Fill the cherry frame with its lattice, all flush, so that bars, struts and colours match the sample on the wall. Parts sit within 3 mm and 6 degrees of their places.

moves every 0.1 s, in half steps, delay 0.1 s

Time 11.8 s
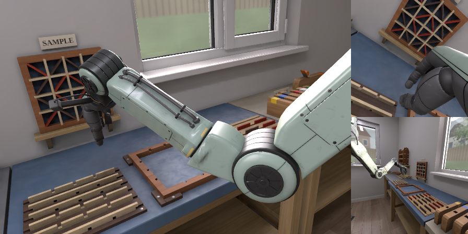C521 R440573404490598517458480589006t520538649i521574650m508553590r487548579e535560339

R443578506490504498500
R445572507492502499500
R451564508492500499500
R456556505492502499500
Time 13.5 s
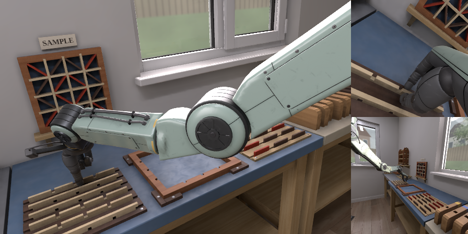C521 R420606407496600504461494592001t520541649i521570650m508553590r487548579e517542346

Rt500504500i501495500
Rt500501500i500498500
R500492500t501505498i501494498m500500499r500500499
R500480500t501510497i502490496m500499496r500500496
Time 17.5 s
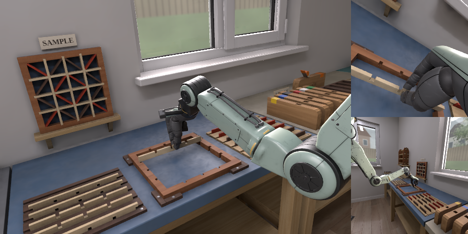C521 R492602445493599507466491594000t520544648i523566651m508554576r486552567e564570350

R504516502
R504520502498500504500
R502514501
hold
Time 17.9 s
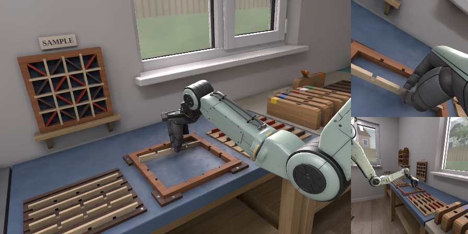C521 R493605445490599506466491594000t520544648i523566651m508554576r486552567e565571349

hold
R500500500498500499500
R501490498
R500474500
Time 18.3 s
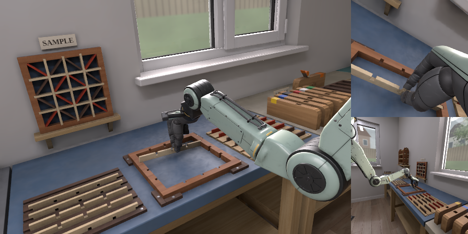C521 R493604445490599505466492594000t520544648i523566651m508554576r486552567e565571350

R500464500
R500474500
hold
hold
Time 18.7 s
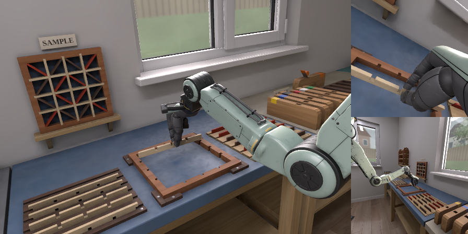C521 R493599445490599505466492594000t520544648i523566651m508554576r486552567e564570351

hold
R500502500502498496500
R498502499505496493500
R498502499t503513496
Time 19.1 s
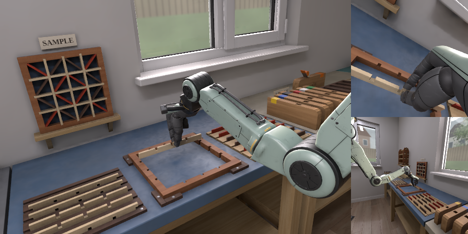C521 R493599445492599506465492593000t520544648i523566651m508554576r486552567e564570351

hold
hold
hold
R500502500501500498500
R500506500
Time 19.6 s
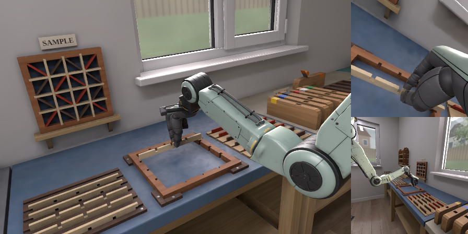C521 R493600445493600507464491593000t520544648i523566651m508554576r486552567e564570350

R500508500501498498500
R500510500
R498506499501500498500
R497504497
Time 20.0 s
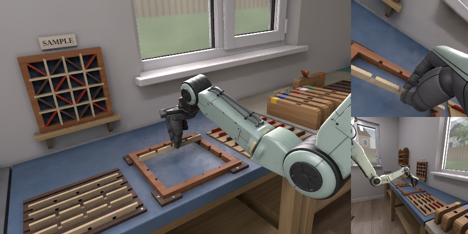C521 R493601445494600507463491593000t520544648i523566651m508554576r486552567e564570350

R499506497
R500510500498500504500
R502516501498500506500
R504520502498500504500
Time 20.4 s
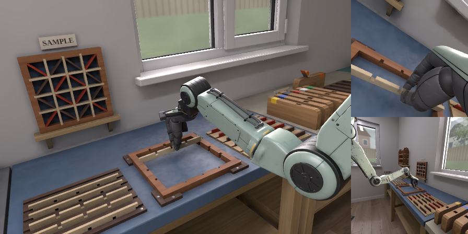C521 R493603445493600507464491593000t520544648i523566651m508554576r486552567e564571350

R502514501499500502500
hold
hold
hold
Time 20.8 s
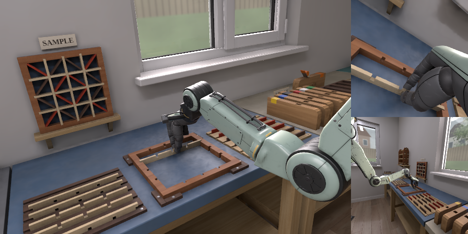C521 R493606445492599506464491593000t520544648i523566651m508554576r486552567e565571349

R500504500t502506498i501494498
R500508500t499500500i500499500
R500506500t500499500i500501500
R500502500
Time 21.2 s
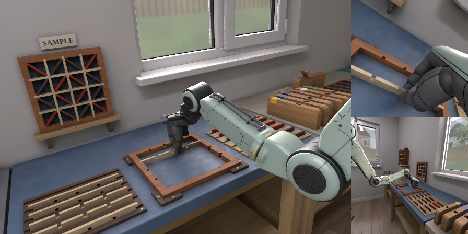C521 R493607445492599506464491593000t520543649i523566651m508554576r486552567e565571349

Rt501499500i500501500
Ri500501500
Rt500495500i499505500m500500501r500500501
Rt500494500i499507499m500500502r500498505
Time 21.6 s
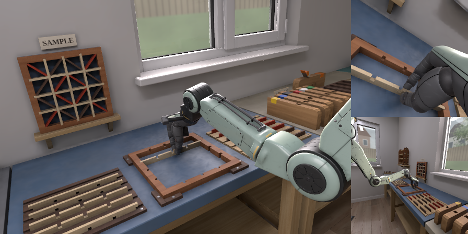C521 R493607445492599506464491593001t520542649i523568651m508554576r486552567e565571349

R500494500t499496500m500498508r500497508
R500486500t499500500i499503500m500498510r500497508
R500476500m500500506r500499506
R497470497m500501504r500500504
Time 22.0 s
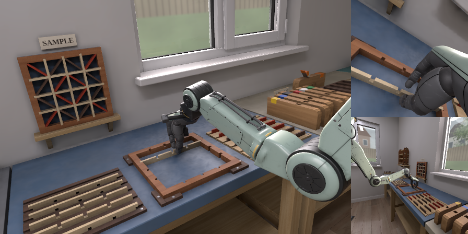C521 R493605445492599506464491593007t519537649i521575650m508552584r486548576e565571349

R484470482t500501500m500500503r500500503
R467476464m500499504
R450482444m500500502
R436486430499498497500m500500502
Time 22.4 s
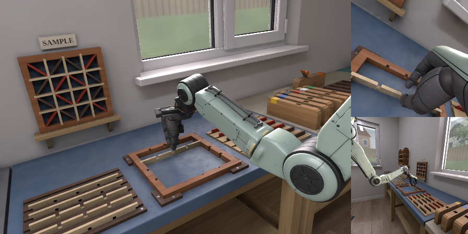C521 R488599440492599506464491593005t519539649i521574651m508552588r486548579e563571349

R432488424
R432492424
R432496424498498499500
R433496426
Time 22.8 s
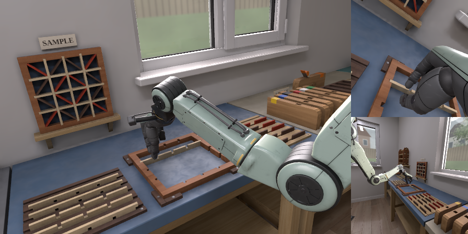C521 R473597423493600506463492592005t519539649i521574651m508552590r486548580e557571343

R432498425
R432500424499498497500
R434500424
R432500424
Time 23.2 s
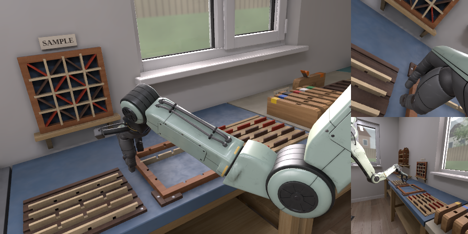C521 R458597406495600506462493592005t519539649i521574651m508552590r486548580e550569339

R432504424498500499500
R433506426498498499500
R438510430
R446510438
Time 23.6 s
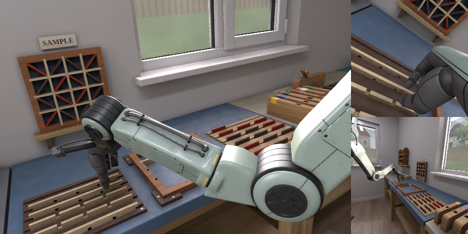C521 R443598389495600505461493592005t519539649i521574651m508552590r486548580e541565334

R464512457
R480512476
R491508490498500499500
hold
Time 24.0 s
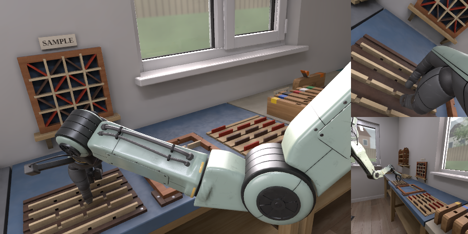C521 R435600381496600505461494592005t519539649i521574651m508552590r486548580e536563330

hold
hold
R497514501
R496528500t500502500i500497500
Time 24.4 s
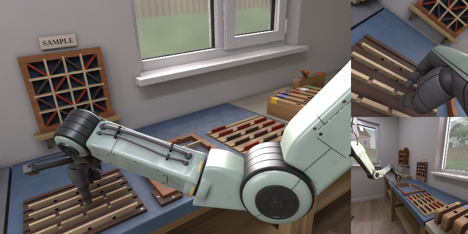C521 R435601381496600504461494592005t519539649i521574651m508552590r486548580e535562330

R498526499t500505500i500494500
R498518499t500505500i501493500
R500510500t500505500i501493500
Rt500505500i501493500
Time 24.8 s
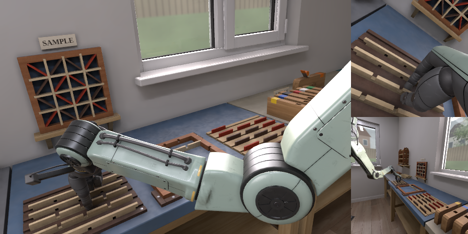C521 R435606381496600504461494592000t519543649i522569651m508552590r486548580e535562330

Rt500502499i500496499
R500500500t500507498i501492497m500500498r500501498
R500492500t501512496i502488495m500499496r500500496
R500480500t501513495i502487495
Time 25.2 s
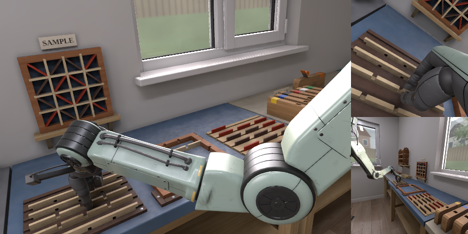C521 R435606381496600504461494592000t519543649i522566651m508552589r486549578e535563330

R500464500t501514495i502486495m500500496r500500496
R504454502m500500496r500500497
R518462514m500500496r500500497
R537476531t502513496m500500496r500501497
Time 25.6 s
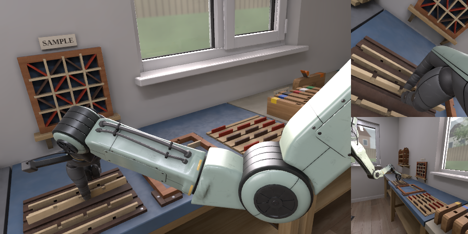C521 R435598381495600504461494592000t519544648i522566650m508552583r486548574e535562330

R559484546
R572490556m500500496r500501497
R576494561499500502500
R576496561m500501497r500501497
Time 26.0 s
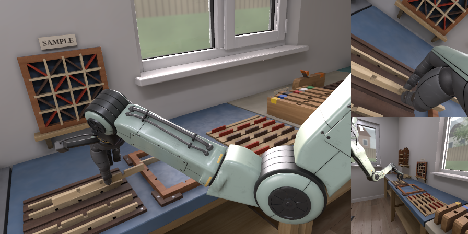C521 R449594392495600504461494592000t519544648i522566650m508552579r486550570e542566333

R578500561
R576502561
R576502561500502500500m500501499r500501499
R576502562
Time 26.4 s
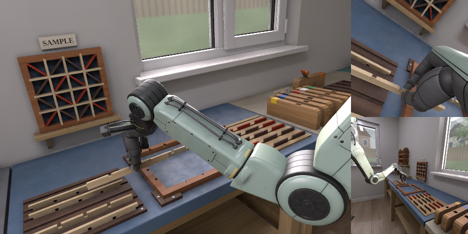C521 R466594406494600504461494592000t519544648i522566650m508553577r486551568e553571337

R578504561
R576506561500500500500
R576508561
R576510561500502500500
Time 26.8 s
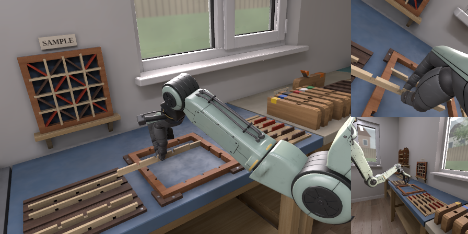C521 R484595419494600504461494592000t519544648i522566650m508554576r486551567e562573339

R570514556
R560514549
R544514534500500500500
R525514519
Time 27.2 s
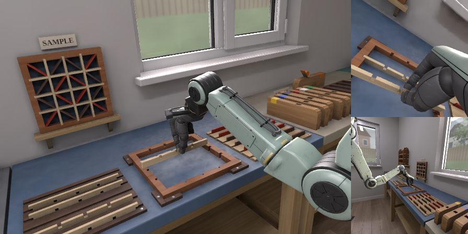C521 R498598431494600503462495592000t519544648i522566650m508554576r486551567e569575341

R510510507
hold
R500498500
hold
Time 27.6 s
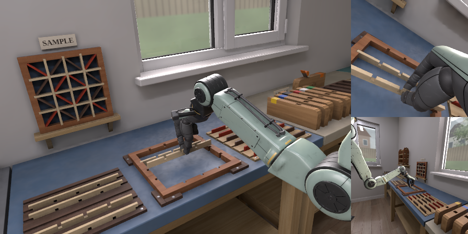C521 R501600432494600503462495592000t519544648i522566650m508554576r486551567e570575341

hold
hold
R498498499503502499500
R499498497506504496500
R499502497
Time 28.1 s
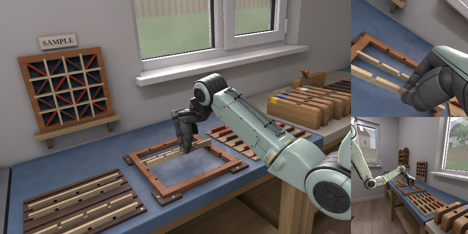C521 R501600432494600504463494593000t519544648i522566650m508554576r486551567e570575341

R498508499
R500510500
R500510500501500498500
R498506499
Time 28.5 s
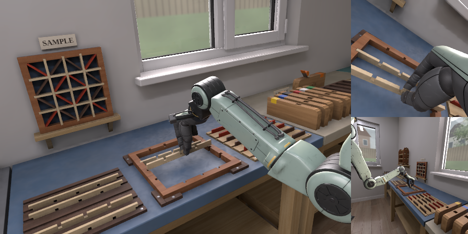C521 R501601432496600506464493593000t519544648i522566650m508554576r486551567e570575340

R496504498
R498506499499500502500
R500508500498500504500
R502516501498500504500
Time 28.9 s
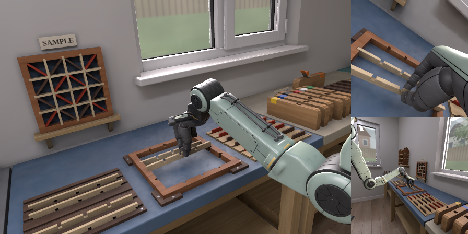C521 R500603432496600506464493593000t519544648i522566650m508554576r486551567e570575340

R502520501498500504500
R503514499
hold
hold
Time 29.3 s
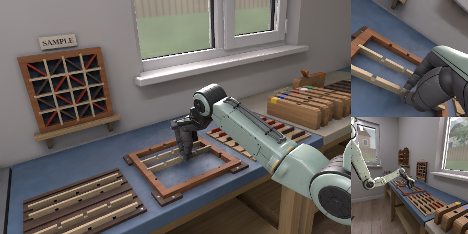C521 R500606432493600505464493593000t519544648i522566650m508554576r486551567e572576339

R500504500t502510497i502490497
R499508502t501503499i501497499
R500506500t500499500i500501500
R500502500
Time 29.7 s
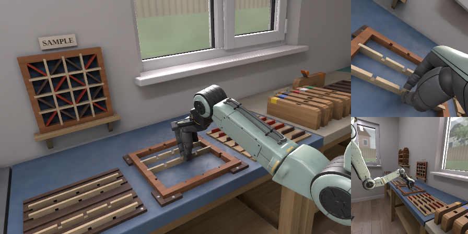C521 R500607432493600505464493593000t519544648i522566651m508554576r486551567e572576339

Rt500499500
Ri500501500
Rt500497500i499503500
R500498500t500494500i499508499m500499503r500499503
R500492500i499506499m500497505r500497507
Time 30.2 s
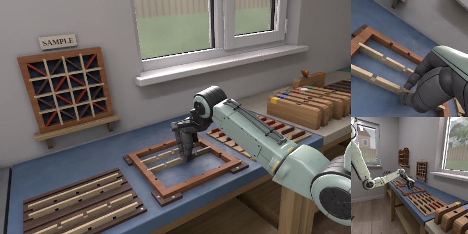C521 R500607432493600505464493593000t519542649i522568651m508554576r486551567e572576339

R500486500t500498500m500497507r500498509
R500476500t501501500m500500508r500498507
R497470497m500501506r500500505
R483472484t500501500m500502504r500500503
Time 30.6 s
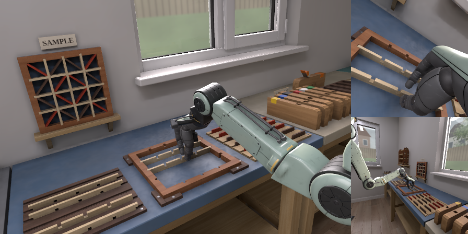C521 R500603432493600505464493593006t519538649i521574650m508551585r486548577e571576340

R466476466498500499500m500500503r500500502
R446480447498498499500i500499500m500500503
R432486434
R428490428
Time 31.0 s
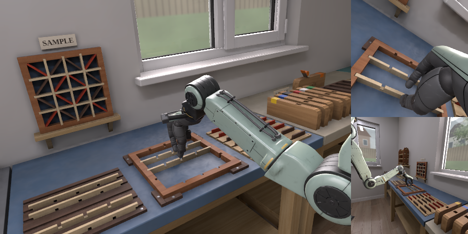C521 R493599425494600505463493593006t519538649i521574650m508552589r486548579e568575339

R428492428499498497500
R430494429
R430496429
R429498431
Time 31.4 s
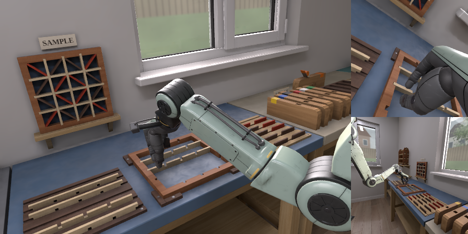C521 R477597409495600505462494592005t519538649i521574650m508552590r486548579e561574336

R428500428498498499500
R428502428
R430502429
R430504429
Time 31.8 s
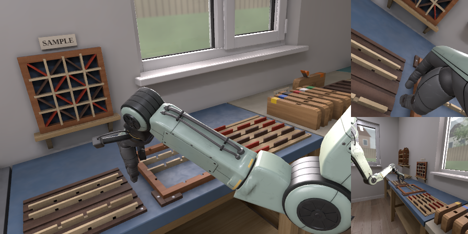C521 R461597394496600504462494592005t519538649i521574650m508552590r486548579e553572332

R431506432498498499500
R436508436
R444510444
R461512459
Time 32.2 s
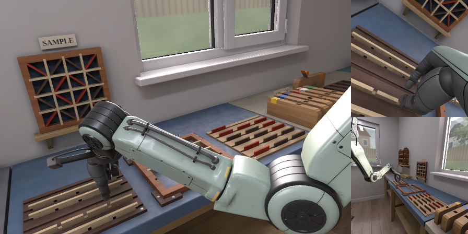C521 R446598378496600504461495592005t519538649i521574650m508552590r486548579e543568328

R477512477
R491508492
hold
hold
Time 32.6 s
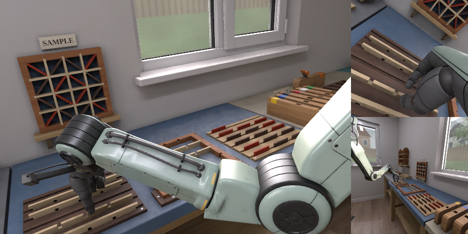C521 R440601372496600503461495592005t519538649i521574650m508552590r486548579e539566326

R501514498502500501500
R501526498t500501500
R501526498t500505500i500497500
R500518500
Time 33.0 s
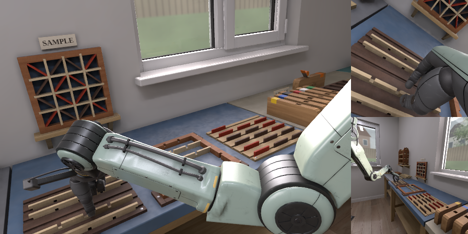C521 R440603372496600504461495592005t519538649i521574650m508552590r486548579e540566326

R502510501t500505500i500496500
R502504501t500504500i500496500
Rt500504500i500496500
R500500500t500502500i501496500
